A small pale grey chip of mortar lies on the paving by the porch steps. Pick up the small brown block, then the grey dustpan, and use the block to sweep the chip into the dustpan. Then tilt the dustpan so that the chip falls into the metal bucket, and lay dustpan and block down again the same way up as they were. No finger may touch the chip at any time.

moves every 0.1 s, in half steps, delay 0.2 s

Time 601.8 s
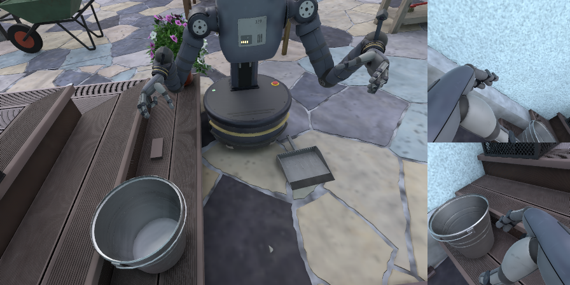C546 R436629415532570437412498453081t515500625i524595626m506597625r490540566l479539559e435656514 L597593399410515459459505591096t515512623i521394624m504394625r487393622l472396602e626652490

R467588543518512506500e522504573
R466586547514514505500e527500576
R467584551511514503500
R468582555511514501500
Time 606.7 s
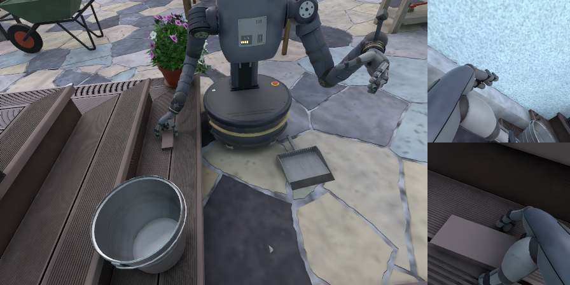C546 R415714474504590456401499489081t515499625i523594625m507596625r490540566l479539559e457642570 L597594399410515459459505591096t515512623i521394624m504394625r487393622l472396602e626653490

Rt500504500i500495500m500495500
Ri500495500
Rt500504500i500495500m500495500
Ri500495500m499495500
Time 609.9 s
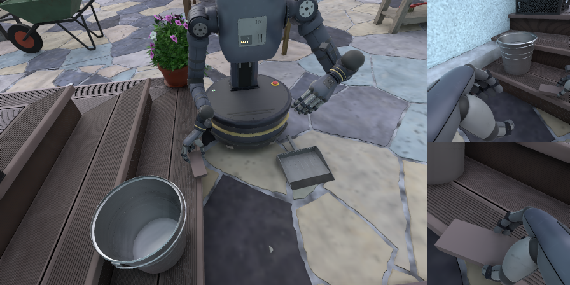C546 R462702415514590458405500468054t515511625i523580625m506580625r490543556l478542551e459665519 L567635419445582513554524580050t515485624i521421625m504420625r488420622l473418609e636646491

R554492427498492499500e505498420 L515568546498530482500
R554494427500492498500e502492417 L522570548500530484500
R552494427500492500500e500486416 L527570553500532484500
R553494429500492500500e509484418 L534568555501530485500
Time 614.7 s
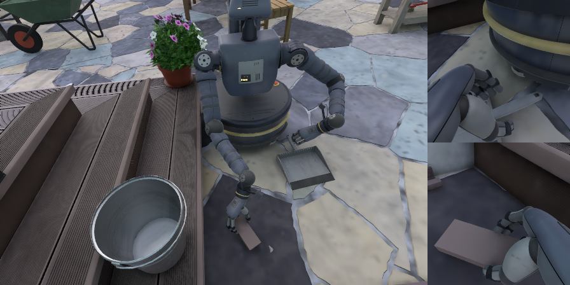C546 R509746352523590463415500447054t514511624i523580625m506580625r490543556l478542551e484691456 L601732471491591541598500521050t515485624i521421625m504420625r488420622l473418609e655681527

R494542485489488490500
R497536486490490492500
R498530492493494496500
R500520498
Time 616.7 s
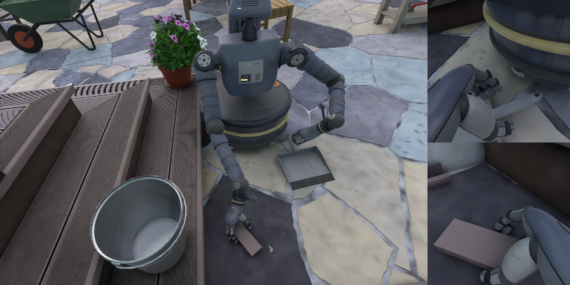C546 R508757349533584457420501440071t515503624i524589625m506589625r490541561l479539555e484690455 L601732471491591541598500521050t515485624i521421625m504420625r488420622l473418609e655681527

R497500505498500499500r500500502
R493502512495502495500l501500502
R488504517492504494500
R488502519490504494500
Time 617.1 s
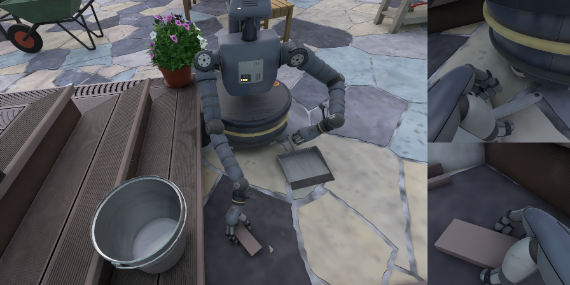C546 R508757349533584457420500439070t515504624i524589625m506589625r490540565l478539557e484690455 L601732471491591541598500521050t515485624i521421625m504420625r488420622l473418609e655681527

R486502520488502495500l500500501
R489504521488502495500
R490502517493502496500
R496500507497502497500
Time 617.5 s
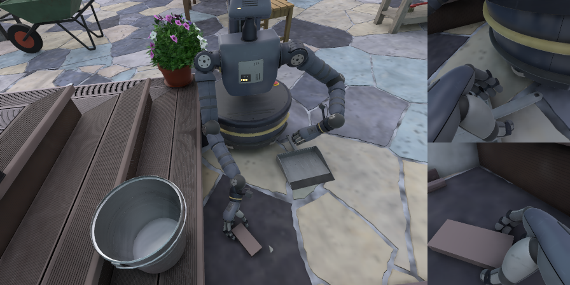C546 R505757353536578449419500441070t515504624i524589625m506589625r490540566l479539559e477698464 L601732471491591541598500521050t515485624i521421625m504420625r488420622l473418609e655681527

hold
hold
hold
R502500500t500506500i500495500m500495500
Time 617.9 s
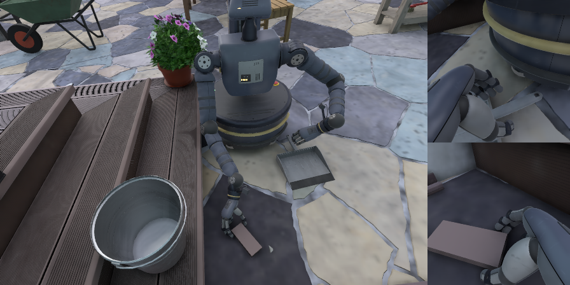C546 R504758355537577447418500443070t515504624i524589625m506589625r490540566l479539559e476699465 L601732471491591541598500521050t515485624i521421625m504420625r488420622l473418609e655681527

R503500497
Ri500495500m500495500
Rt500505500i500495500m500495500
Rt500505500i500495500m500495500
Rt499500500i500499500m500495500
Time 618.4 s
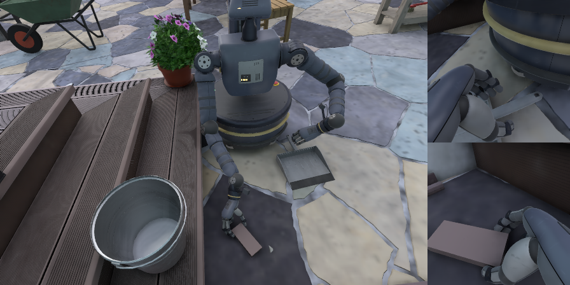C546 R505758354537577447418500443059t515510624i524583625m506584625r490540566l479539559e477699465 L601732471491591541598500521050t515485624i521421625m504420625r488420622l473418609e655681527

Rt500504500i500499500m500499500
R501500498t500511500i500496500m500497500r500500498l500500498
R508500490t501517499i499493500m500494499r500500497l501500497
R516498482t501517498i499492499
R519498479502498501500i499491499m500491498r500500497l501501497
R519498479t501516498r500500497
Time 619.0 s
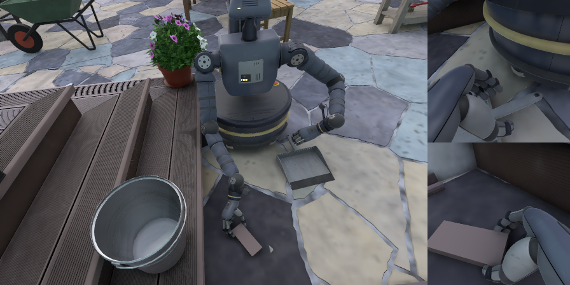C546 R506758353537577447418500443056t515512625i523582626m506582625r490540564l479539557e479697462 L601732471491591541598500521050t515485624i521421625m504420625r488420622l473418609e655681527

R521498478l500500498
R519498477500500502500r500500497l500500498e528464464
R519496477502498501500e532456461
R516496480r500501497l500501498e537454464
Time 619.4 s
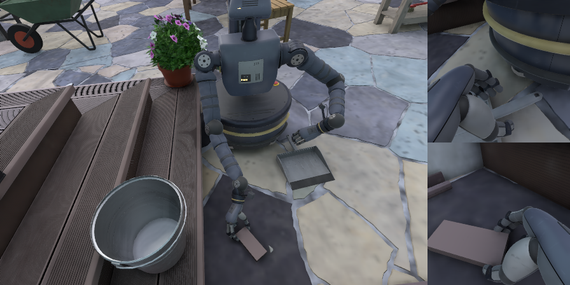C546 R510758349537577449419500442055t515512624i523582625m506582625r490540561l479540555e484693458 L601732471491591541598500521050t515485624i521421625m504420625r488420622l473418609e655681527

R512496489e526470479
R501498496500500502500e509490494
Rr499501498l500501499e502500500
hold
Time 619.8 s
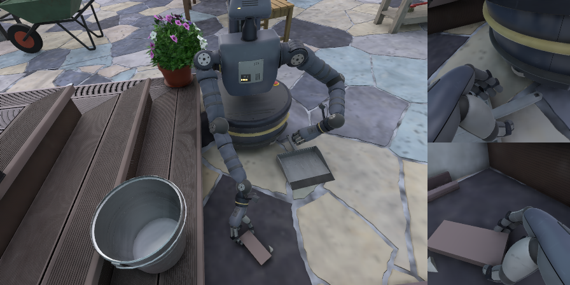C546 R513757345537578450419500441055t515512624i523582625m506582625r490541558l479541552e491684451 L601732471491591541598500521050t515485624i521421625m504420625r488420622l473418609e655681527

hold
R511500503t502517498r500502499
R522500507502502501500
R529500509
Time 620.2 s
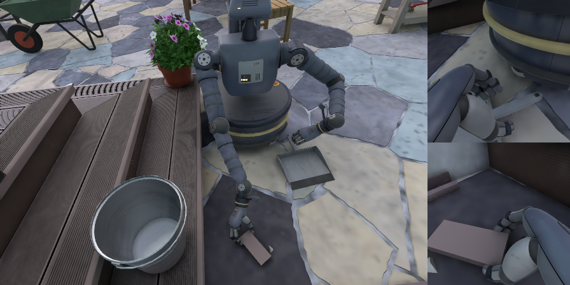C546 R513757345536579450419500441055t515512624i523582625m506582625r490542556l478542551e491684451 L601732471491591541598500521050t515485624i521421625m504420625r488420622l473418609e655681526

R530498513500498500500e497506505
R535500518500494500500e480518511
R543500522500490500500e480520511
R547498523500486500500e482518511
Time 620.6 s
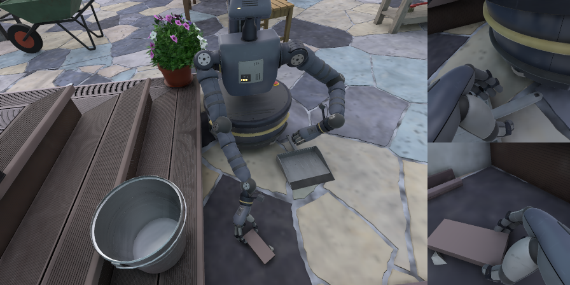C546 R519757347536579450419499441055t516512624i523582625m506582625r490543556l478542551e492685452 L601732471491591541598500521050t515485624i521421625m504420625r488420622l473418609e655681527

R546500526500484500500e482514509
R546500528500482500500e479512507
R548500529500482500500e483508504
R546500530500484500500t500517498e484506504
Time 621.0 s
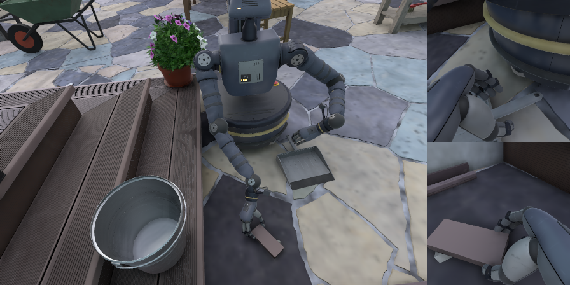C546 R528757352540579454424499434055t516512624i523582625m506582625r490543556l478542551e489688454 L601732471491591541598500521050t515485624i521421625m504420625r488420622l473418609e655681527

R545500530501484498500e487508505
R543500533502482500500e488512509
R541500533500484500500e490512511
R541498533500484500500e490512511
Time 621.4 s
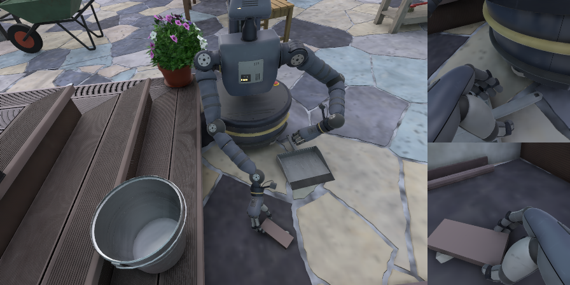C546 R539757360546579460434500425055t516512624i523582625m506582625r490543556l478542551e485690455 L601732471491591541598500521050t515485624i521421625m504420625r488420622l473418609e655681527

R539500534500484500500e490510509
R534500531500486500500
R528500528500488500500
R520500524500490500500
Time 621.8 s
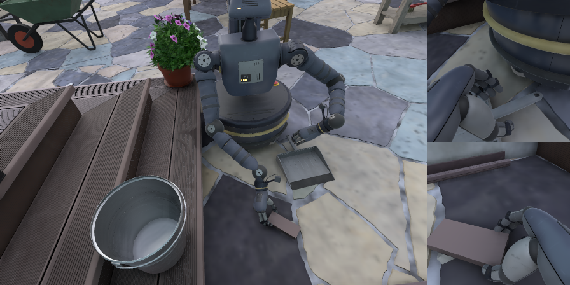C546 R548757368550579465444499417055t516512624i523582625m506582625r490543556l478542551e483692457 L601732471491591541598500521050t515485624i521421625m504420625r488420622l473418609e655682527

R511500520500494498500
R488500509500500498500
R467502498499504496500
R457502494497508497500
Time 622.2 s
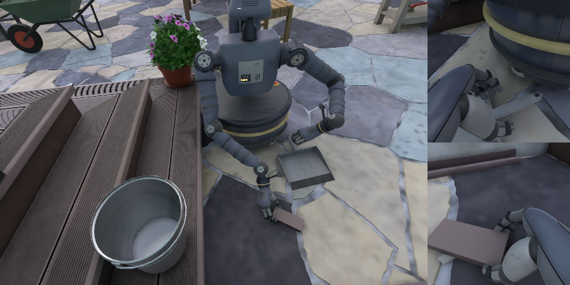C546 R552757372552579468448500414055t516512624i523582625m506582625r490543556l478542551e482694459 L601732471491591541598500521050t515485624i521421625m504420625r488420622l473418609e655681527

R460502495497508497500
R474502496
R489500497500502500500
R498500500
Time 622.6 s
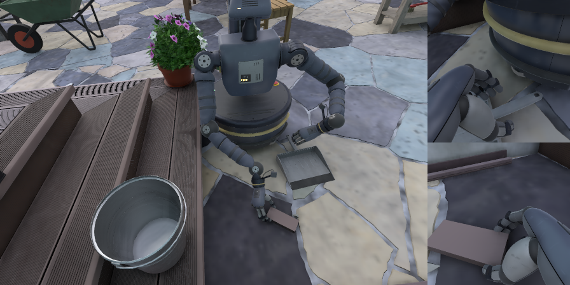C546 R543758371553577464444500417055t515512624i523582625m507582625r490543556l478542551e476696461 L601732471491591541598500521050t515485624i521421625m504420625r488420622l473418609e655681527

hold
Rt500513499i500494500m499494499 L499504502r500502500l500502500
Rt500504500i500498500m500498500 L488522511500502500500t500495500i500503500m500502500
Rt500499500i500501500m500501500 L480540517t500498500i500502500r500502500
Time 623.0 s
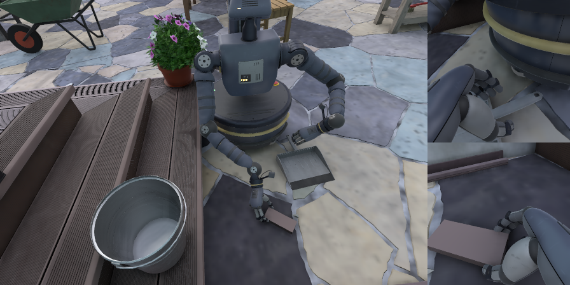C546 R543758371553577464444500417055t515512624i523582625m507582625r490543556l478542551e475696461 L601732471491591541598500521050t515485624i521421625m504420625r488420622l473418609e655681527

Rt500498500i500502500m500502500 L474550521t500493500i500503500
R502502500t500497500i500503500m500503500 L477550522t500501500i500499500m500501500
R507502496503500505500t500496500i500504500m500504500 L482544521i500499500
R512500491507500511500t500495500i500505500m500507500r500498504l500499502 L490536517i500499500
